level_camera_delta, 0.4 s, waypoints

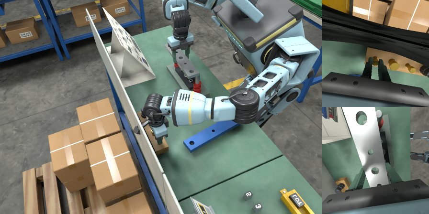R 43 780 1019, 0 100 0, 93 0 38, 56. L -72 895 626, 0 100 0, -39 0 92, 17. Base. Camera 1811, -5 74 67, 100 7 0

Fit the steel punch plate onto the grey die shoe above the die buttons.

R531507522500499500490 L501500500500500500484 B500500500
